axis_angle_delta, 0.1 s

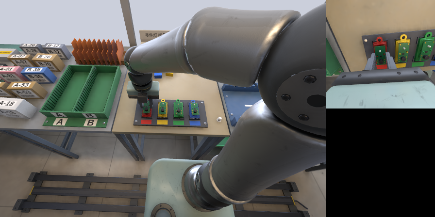R 319 238 43, 0 0 -100, 2 -100 0, 29. Camera 2 153 512, 54 3 -84, 5 -100 0

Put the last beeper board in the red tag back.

position: 0.0 0.0 -0.6; rotation: 0.45 -0.89 0.05 0.1; gripper: 2.5
